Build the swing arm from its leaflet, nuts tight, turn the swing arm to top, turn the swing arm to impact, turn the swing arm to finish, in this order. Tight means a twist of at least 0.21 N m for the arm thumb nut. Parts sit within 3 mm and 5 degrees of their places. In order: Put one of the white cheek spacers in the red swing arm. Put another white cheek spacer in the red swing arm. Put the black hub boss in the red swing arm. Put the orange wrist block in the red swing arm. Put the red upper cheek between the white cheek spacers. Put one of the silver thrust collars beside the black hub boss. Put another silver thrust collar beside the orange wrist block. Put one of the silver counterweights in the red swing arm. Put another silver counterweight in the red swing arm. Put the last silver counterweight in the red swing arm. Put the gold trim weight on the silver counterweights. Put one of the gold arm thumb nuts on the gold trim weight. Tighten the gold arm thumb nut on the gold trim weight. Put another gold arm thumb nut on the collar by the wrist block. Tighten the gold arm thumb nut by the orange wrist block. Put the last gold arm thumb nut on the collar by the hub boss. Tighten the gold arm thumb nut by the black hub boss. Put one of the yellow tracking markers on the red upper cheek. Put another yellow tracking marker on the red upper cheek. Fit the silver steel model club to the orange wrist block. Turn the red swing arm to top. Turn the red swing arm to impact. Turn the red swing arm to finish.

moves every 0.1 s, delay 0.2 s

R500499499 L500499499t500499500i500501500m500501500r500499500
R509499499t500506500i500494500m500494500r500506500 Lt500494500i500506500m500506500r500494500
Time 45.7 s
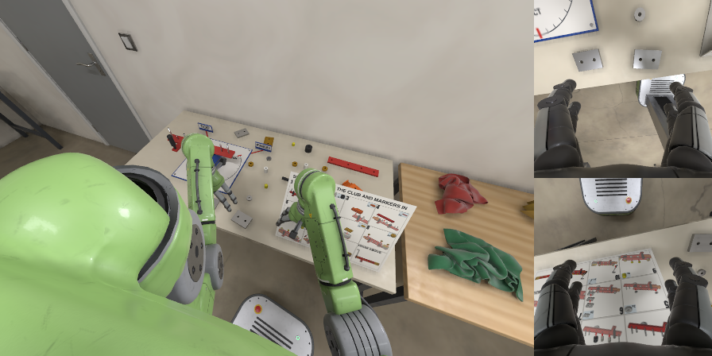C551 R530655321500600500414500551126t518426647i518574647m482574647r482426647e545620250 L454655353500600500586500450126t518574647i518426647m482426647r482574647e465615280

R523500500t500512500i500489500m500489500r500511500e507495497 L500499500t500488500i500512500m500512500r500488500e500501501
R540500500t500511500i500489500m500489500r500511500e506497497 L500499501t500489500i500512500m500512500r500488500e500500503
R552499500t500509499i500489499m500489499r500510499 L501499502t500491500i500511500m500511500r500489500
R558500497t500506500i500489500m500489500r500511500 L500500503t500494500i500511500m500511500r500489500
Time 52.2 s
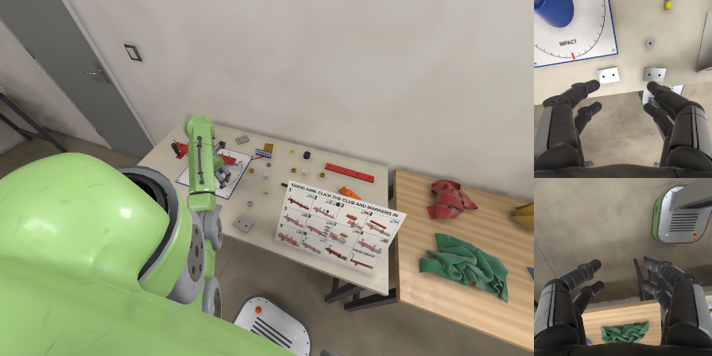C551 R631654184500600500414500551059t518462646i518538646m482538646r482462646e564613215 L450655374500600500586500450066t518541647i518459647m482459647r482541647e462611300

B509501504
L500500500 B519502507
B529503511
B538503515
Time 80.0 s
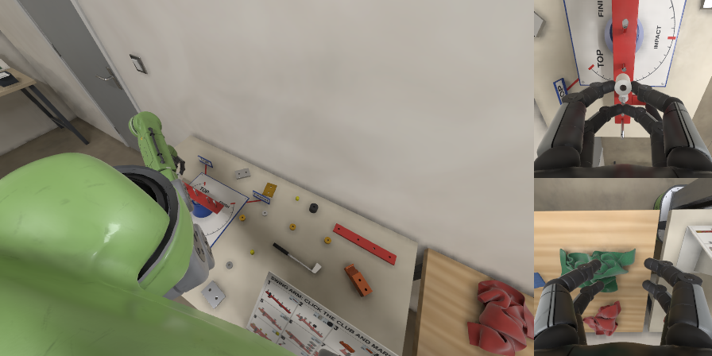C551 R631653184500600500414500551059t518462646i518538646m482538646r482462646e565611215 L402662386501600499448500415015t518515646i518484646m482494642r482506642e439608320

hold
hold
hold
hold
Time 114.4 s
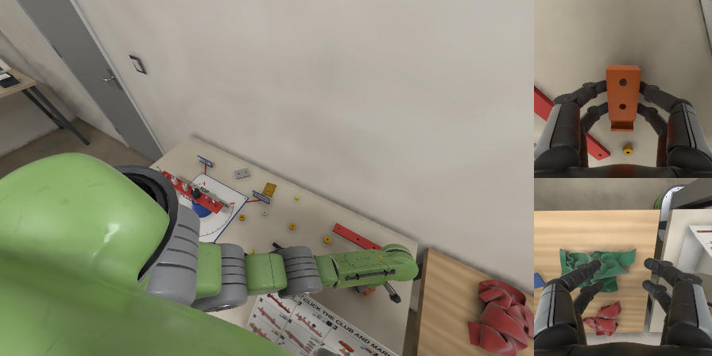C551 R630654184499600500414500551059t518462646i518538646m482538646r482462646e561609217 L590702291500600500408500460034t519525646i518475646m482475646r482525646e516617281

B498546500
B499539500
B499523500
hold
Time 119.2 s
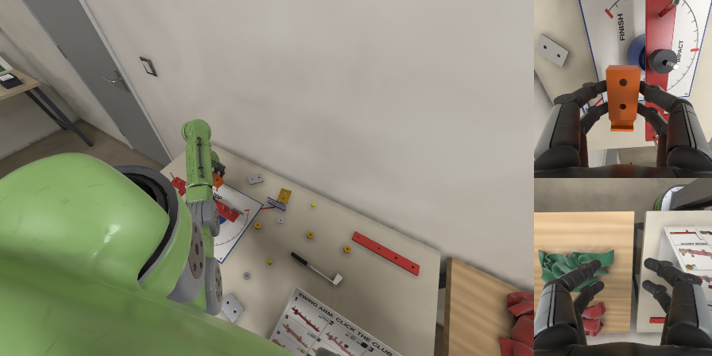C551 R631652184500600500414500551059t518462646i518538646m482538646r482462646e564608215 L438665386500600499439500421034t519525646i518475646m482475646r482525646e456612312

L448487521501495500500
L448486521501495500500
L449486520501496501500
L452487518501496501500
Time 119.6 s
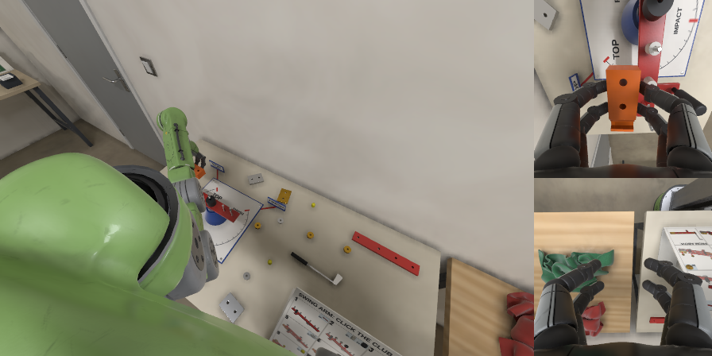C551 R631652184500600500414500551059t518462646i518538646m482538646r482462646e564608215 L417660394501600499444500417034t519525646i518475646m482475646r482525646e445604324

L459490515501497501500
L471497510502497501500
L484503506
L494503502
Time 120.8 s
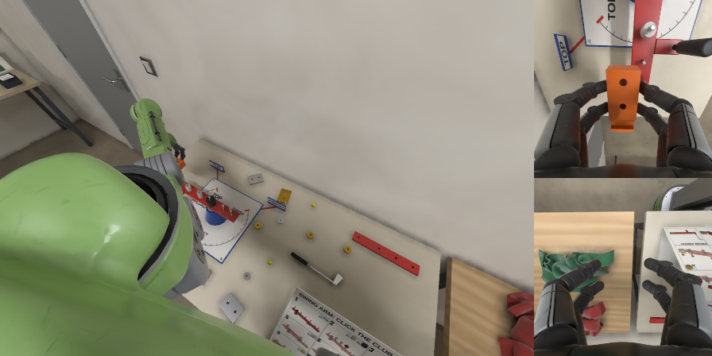C551 R631652184500600500414500551059t518462646i518538646m482538646r482462646e564608215 L398659401500600500448500414034t519525646i518475646m482475646r482525646e434595333

hold
hold
hold
hold
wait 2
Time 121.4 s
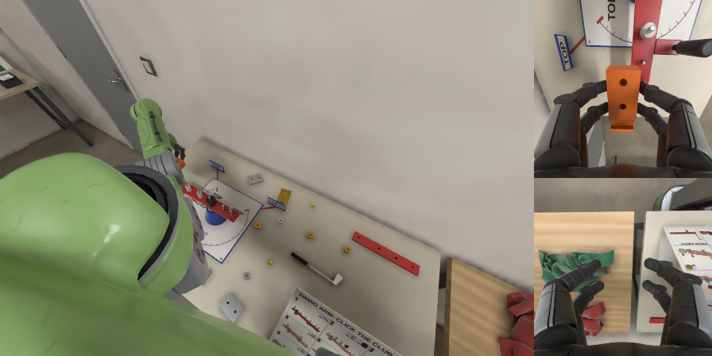C551 R631652184500600500414500551059t518462646i518538646m482538646r482462646e564608215 L398659401500600500448500414034t519525646i518475646m482475646r482525646e434595332

hold
hold
L501497498
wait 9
L498498491
L496498484
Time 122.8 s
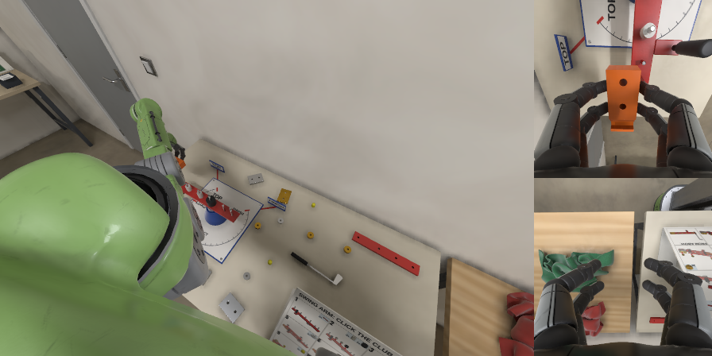C551 R631652184500600500414500551059t518462646i518538646m482538646r482462646e564608215 L398659401500600500448500414034t519525646i518475646m482475646r482525646e434595332

L494498479500501500500
L493498479
L494501481
L496504486
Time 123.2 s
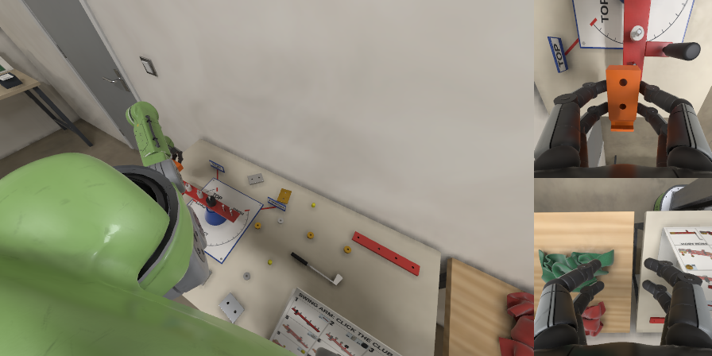C551 R631652183500600500414500551059t518462646i518538646m482538646r482462646e564608215 L396659395500600501448500415034t519525646i518475646m482475646r482525646e434598328

L498506492
L500506497
hold
hold
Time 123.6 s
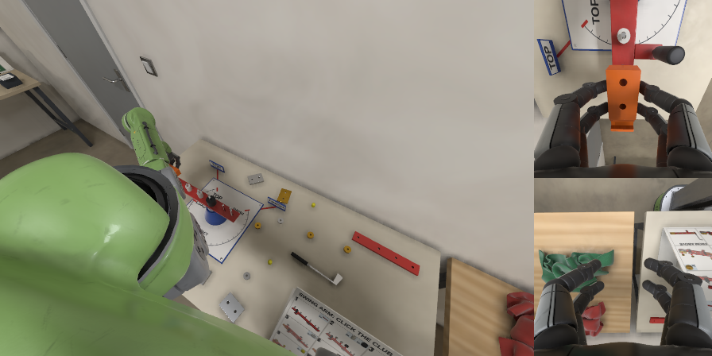C551 R631652184500600500414500551059t518462646i518538646m482538646r482462646e564608215 L395662391500600500448500415034t519525646i518475646m482475646r482525646e434601325

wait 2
L500499498
L500501498500500499500
L500503498
L501504498
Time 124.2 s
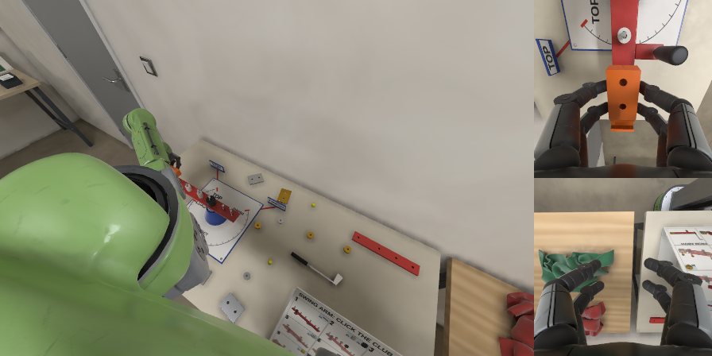C551 R631652184500600500414500551059t518462646i518538646m482538646r482462646e564608215 L395663391500600500448500415034t519525646i518475646m482475646r482525646e434602325

L501504498
L501504499
L501504499
L501504498
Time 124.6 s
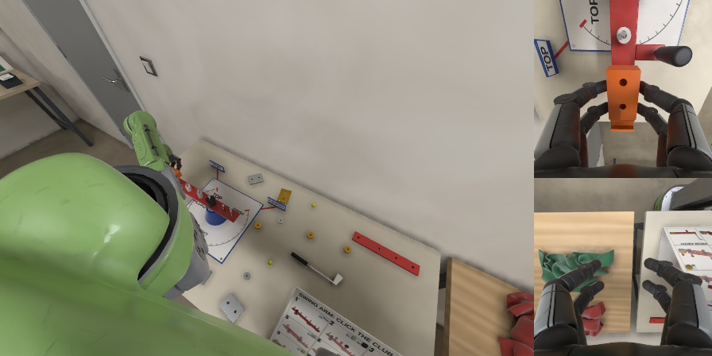C551 R631652184500600500414500551059t518462646i518538646m482538646r482462646e564608215 L395665391501600500448500415034t519525646i518475646m482475646r482525646e434603325

L500503498
L500504498
L500504498
L501504498
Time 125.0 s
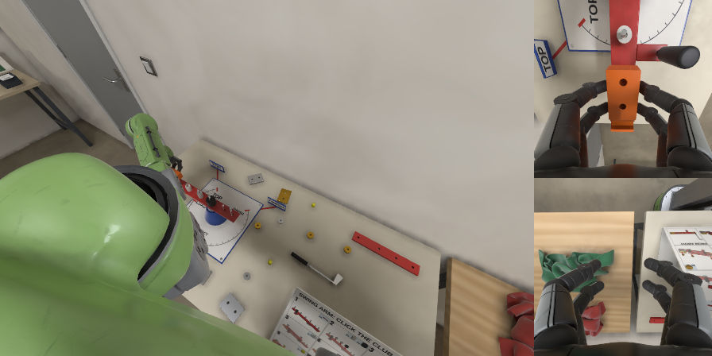C551 R631652184500600500414500551059t518462646i518538646m482538646r482462646e564608215 L395667391501600500448501415034t519525646i518475646m482475646r482525646e434603325

L501504499
L501504499
L501503499
L500503498
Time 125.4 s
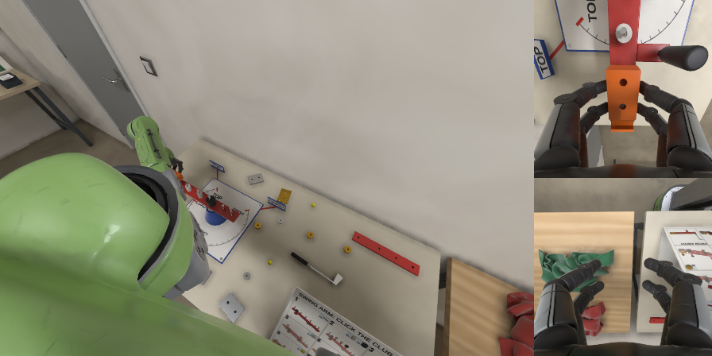C551 R631652184500600500414500551059t518462646i518538646m482538646r482462646e564608215 L395670391501600500448500415034t519525646i518475646m482475646r482525646e434604325

L500503498
L500504498
L501504499
L501504498
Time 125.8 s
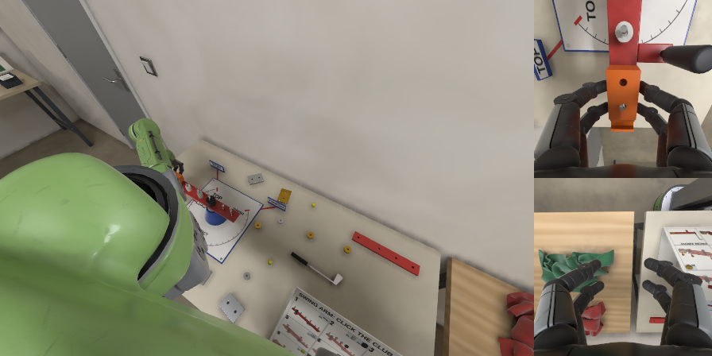C551 R631652184500600500414500551059t518462646i518538646m482538646r482462646e564608215 L395673391501600500448501415034t519525646i518475646m482475646r482525646e434605325

L501504498
L501504498
L501504499
L501503498
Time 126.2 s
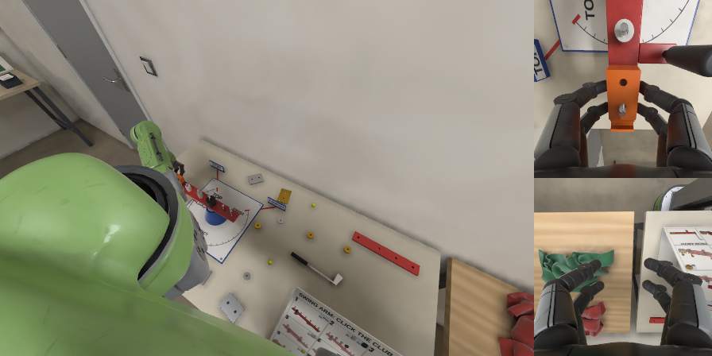C551 R631652184500600500414500551059t518462646i518538646m482538646r482462646e564608215 L395675391501600500448501415034t519525646i518475646m482475646r482525646e434606325

L500504498
L500504498
L501504499
L501503499
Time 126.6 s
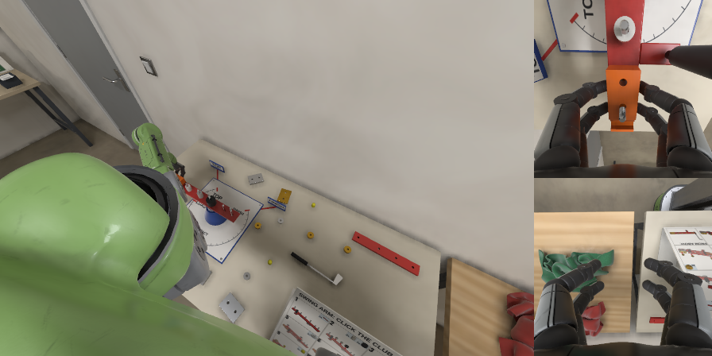C551 R631652184500600500414500551059t518462646i518538646m482538646r482462646e564608215 L395678391501600500448500415034t519525646i518475646m482475646r482525646e434606325

L501502499
hold
hold
Li500529488r500474490
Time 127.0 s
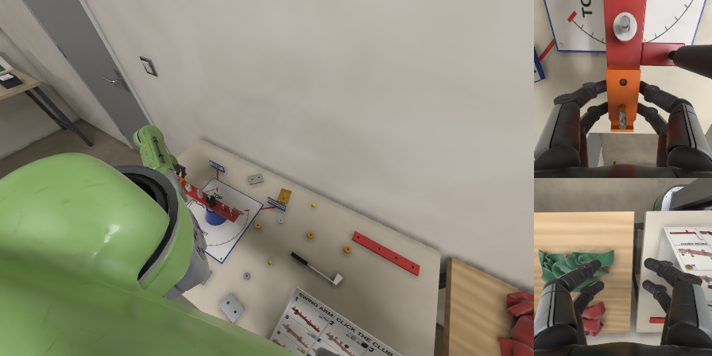C551 R631652184500600500414500551059t518462646i518538646m482538646r482462646e564608215 L395679391501600500448501415034t519524646i518475646m482475646r482525646e434607325

hold
R506502502500498500500 L500500498t500490497i500515495m500515495r500486496
R517505509500495500500 Lt500499500i500500501m500500501r500499500
R529509518500491500500 L500499498t500501500i500499500m500499500r500501500
R539512525500488500500 Lt500502500i500499500m500499500r500501500
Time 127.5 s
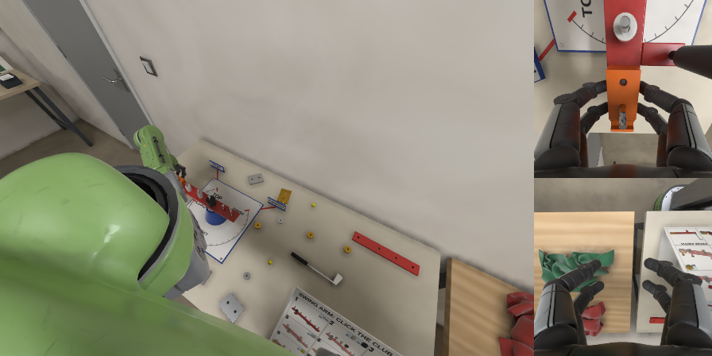C551 R633652185500600500413500549059t518462646i518538646m482538646r482462646e566609215 L395679391501600500448501415035t519525646i518474646m482474646r482525646e434607326

R543514531500487500500 L501499499t500502500i500499500m500499500r500502500
R544514535501486499500 L501498499t500503500i500498500m500498500r500503500
R541515537501486499500 L500490499t500506500i500494500m500494500r500507500
R538515539501485499500e516503504 L500477499t500506500e501498498
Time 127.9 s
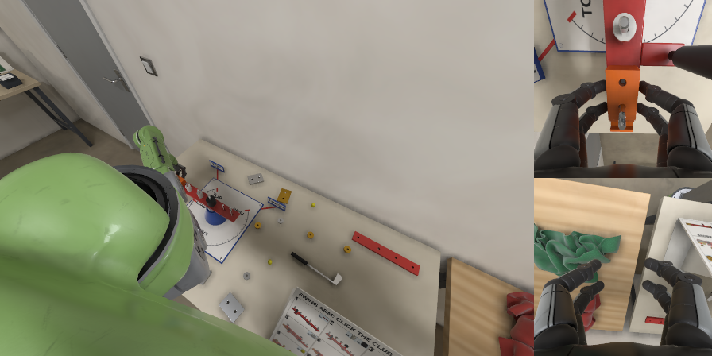C551 R648658196499600499406499534059t518462646i518538646m482538646r482462646e578611215 L395679391501600500448501415040t519527646i518472647m482472647r482527646e434607325

R535514541500485499500 L496465494i500496500e500496496
R533514543500485499500 L490459487
R530514546501486499500 L482465478
R525515548501485499500 L477481471499501500500
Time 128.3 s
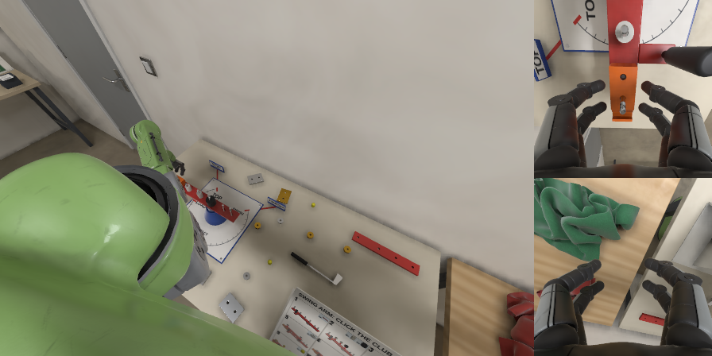C551 R663664213499600499401499513060t518462646i518538646m482538646r482462646e590610219 L394670390501600500448501415051t519533646i518466647m482467647r482533646e433605323

R520515551501485499500 L476497470
R514515553501485498500 L480505476
R508515554501485498500 L487506485
R502514555501485499500 L494503494
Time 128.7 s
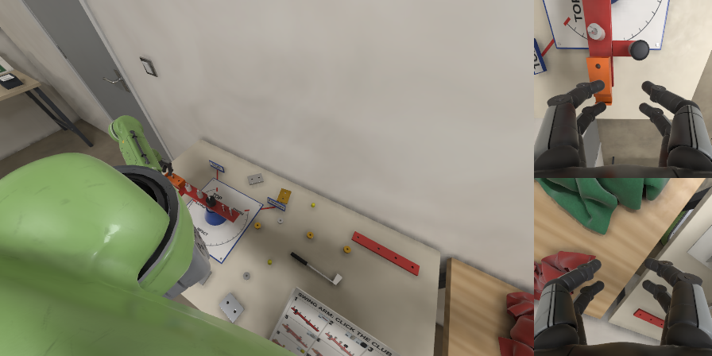C551 R673670233498600499400498492060t518462646i518538646m482538646r482462646e598611227 L385663380500600500447500415051t519534646i518466647m482466647r482534646e430606318

R496515555501485499500 L498501498500500501500
R490515554501485499500
R484515552501485499500
R480514551501486500500
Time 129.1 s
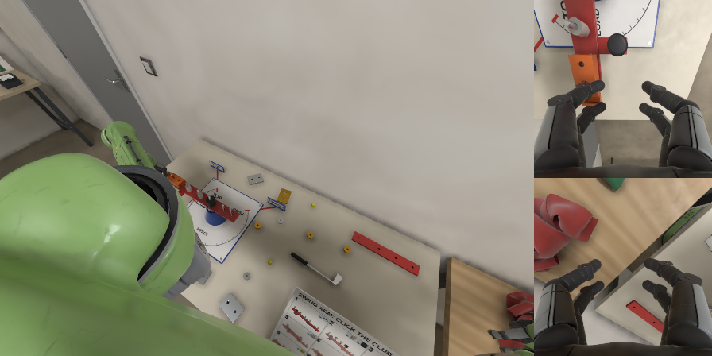C551 R674675253499600499403499474060t518462646i518538646m482538646r482462646e600611233 L383665377500600500447500415051t519534646i518466647m482466647r482534646e430607316

R476515549501486500500 L500499498
R473514547501486500500
R470515546501485500500
R469515545500485500500
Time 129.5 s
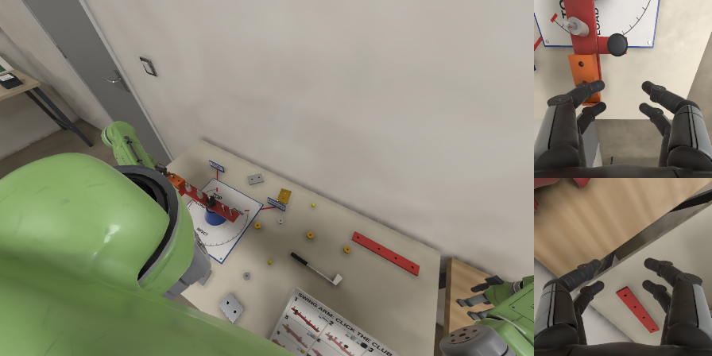C551 R665682277500600499412499452060t518462646i518538646m482538646r482462646e596614244 L383665377500600500447500415051t519534646i518466647m482466647r482534646e430607316

R468514544501486500500
R466514542501486500500
R464515541501486500500
R463514540501486500500
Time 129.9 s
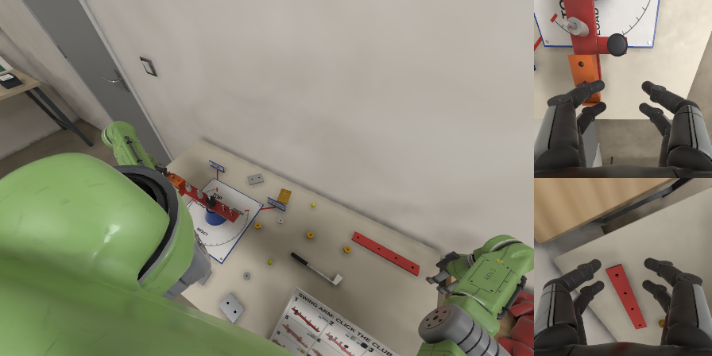C551 R654688293500600499422499437060t518462646i518538646m482538646r482462646e592616249 L383665377500600500447500415051t519534646i518466647m482466647r482534646e430607316

R465513537501487500500
R467513532501488500500
R474513525501490500500
R484514515501494500500
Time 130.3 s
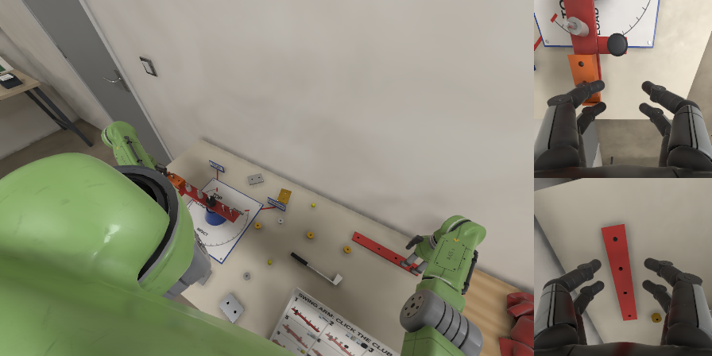C551 R639694310500600499436499423060t518462646i518538646m482538646r482462646e586618256 L383665377500600500447500415051t519534646i518466647m482466647r482534646e431607316

R492512506501497501500
hold
R500501499
hold
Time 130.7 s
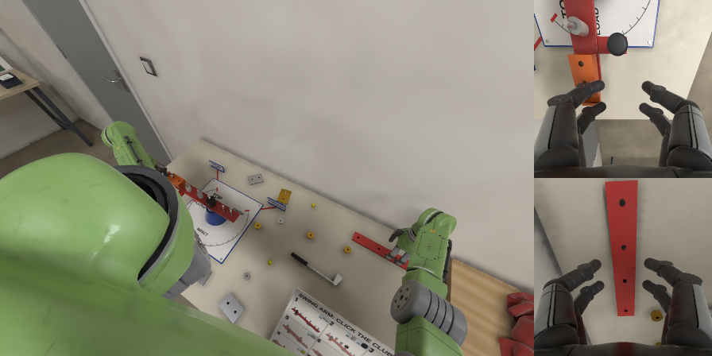C551 R631700318500600500444499417060t518462646i518538646m482538646r482462646e584619260 L383665377500600500447500415051t519534646i518466647m482466647r482534646e431607316

hold
hold
hold
L500500499
hold
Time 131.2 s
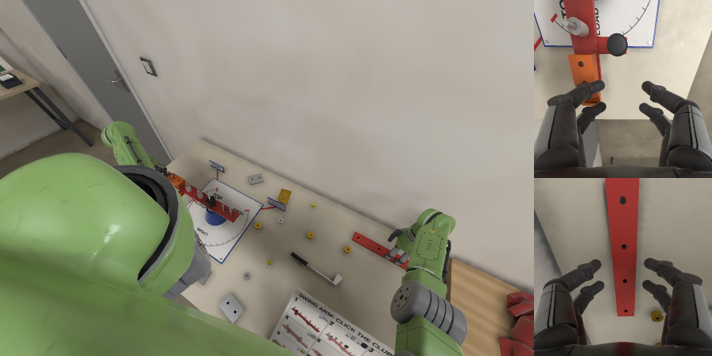C551 R631700318499600500444500417060t518462646i518538646m482538646r482462646e584619260 L383665377500600500447500415051t519534646i518466647m482466647r482534646e431607316

hold
hold
R497507499
R494515500
R494519500
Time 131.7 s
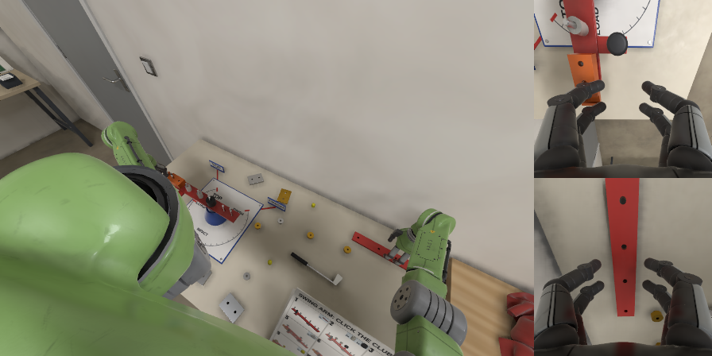C551 R631700318499600500444500417060t518462646i518538646m482538646r482462646e584619260 L383665377500600500447500415051t519534646i518466647m482466647r482534646e430607316

R497517500500499499500
R499515499
R500511499
R500505498
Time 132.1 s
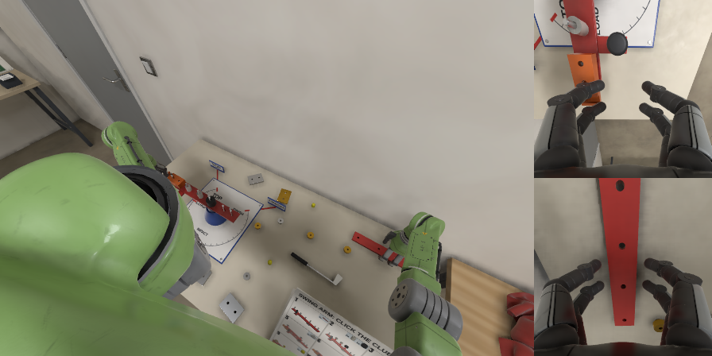C551 R629708318500600499445499416060t518462646i518538646m482538646r482462646e584621261 L383665377500600500447500415051t519534646i518466647m482466647r482534646e430607316

R500501498
hold
Rr500501500
Rt500503500i500497500m500497500r500503500
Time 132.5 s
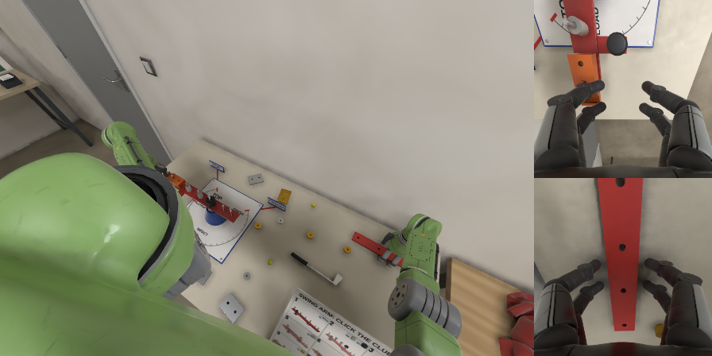C551 R629709319500600500445500416060t518462646i518538646m482538646r482462646e584621261 L383665377500600500447500415051t519534646i518466647m482466647r482534646e431607316

Rt500508500i500492500m500492500r500508500
Rt500512500i500488500m500488500r500512500
Rt500512500i500488500m500488500r500512500
Rt500505500i500495500m500495500r500510500
Rt500499500i500501500m500501500r500500501
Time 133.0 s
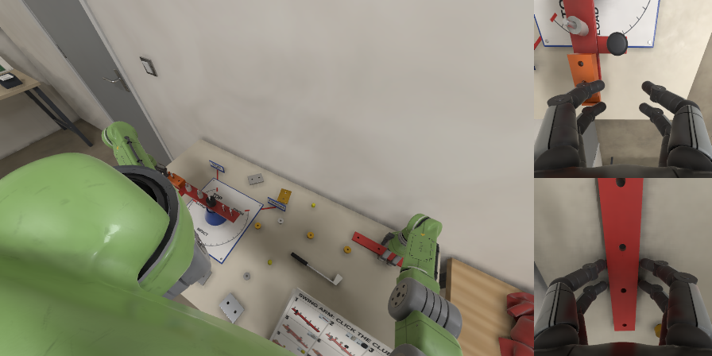C551 R629709319500600500445500416042t518471647i518530646m482530646r482469646e584621261 L383665377500600500447500415051t519534646i518466647m482466647r482534646e431607316

Rt500510497i500486497m500487497r500512497
Rt500520493i500472490m500473490r500525491
Rt500527489i500463484m500463484r500535484
Rm500465485r500535485
Ri500465485r500534486
Rt500525490
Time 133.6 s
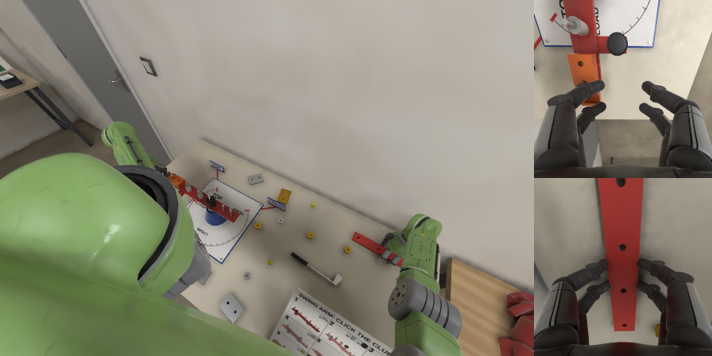C551 R629710318500600500445500416037t518474646i518527646m482527646r482473646e584621261 L383665377500600500447500415051t519534646i518466647m482466647r482534646e431607316

hold
R500499498
R500492498
R500484499
R501479500
R500481499
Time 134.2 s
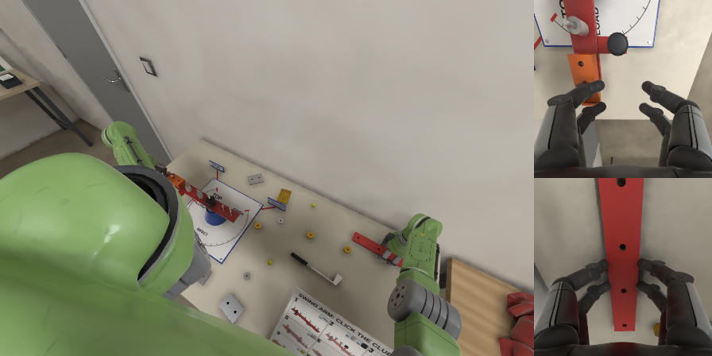C551 R628708318500600500445500416037t518474646i518527646m482527646r482474646e583621260 L383665377500600500447500415051t519534646i518466647m482466647r482534646e430607316

R500488499
hold
hold
hold
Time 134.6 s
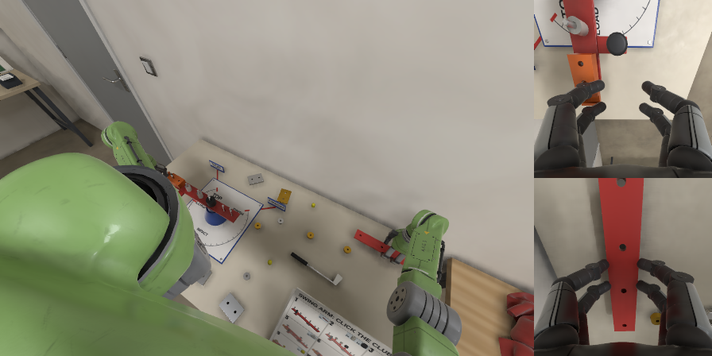C551 R629702318500600500445500416037t518474646i518527646m482527646r482474646e582621259 L383665377500600500447500415051t519534646i518466647m482466647r482534646e430607316

B500501500
R500498498 B500506500
B500515500
B500525500
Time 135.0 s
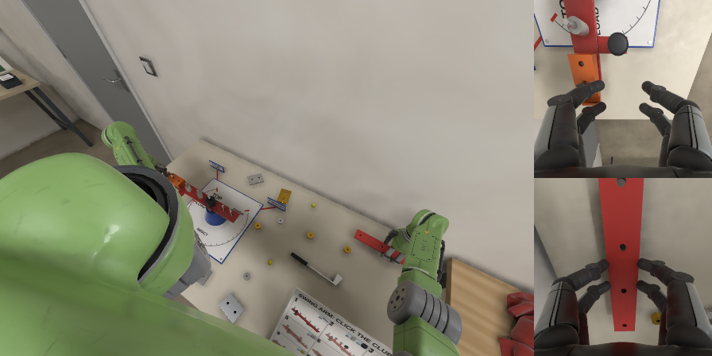C551 R628702318500600500445500416037t518474646i518527646m482527646r482474646e582620259 L383665377500600500447500415051t519534646i518466647m482466647r482534646e430607316

B500535500
B500544500
B500551499
B499555499
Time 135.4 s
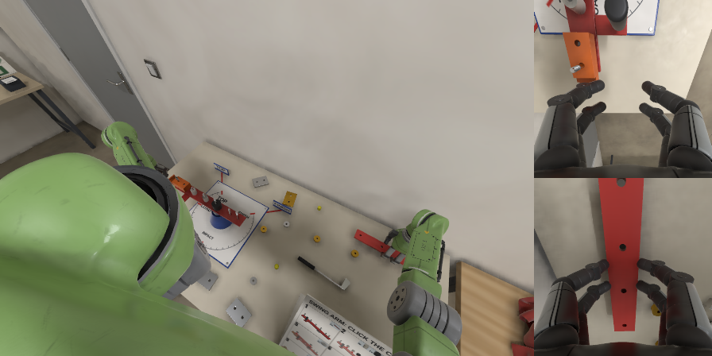C551 R628703319500600500445500416037t518474646i518527646m482527646r482474646e581620260 L382664377499600500447500415051t519534646i518466647m482466647r482534646e429607317

B499557500
B500556500
B500554499
B500549499
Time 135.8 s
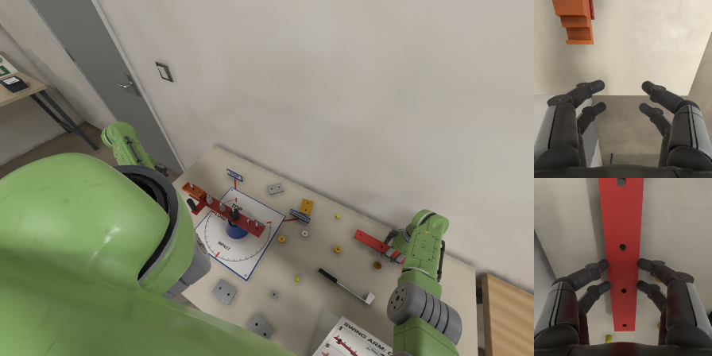C551 R629702318500600500445500416037t518474646i518527646m482527646r482474646e583620259 L383665377500600500447500415051t519534646i518466647m482466647r482534646e431607316

B500544500
B500536500
B500526500
B500515500
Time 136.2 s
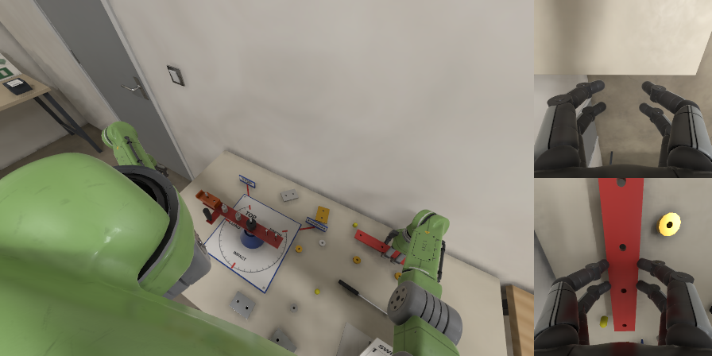C551 R629702318500600499445500416037t518474646i518527646m482527646r482474646e583620259 L384665376500600500447500415051t519534646i518466647m482466647r482534646e432607315

hold
hold
hold
hold
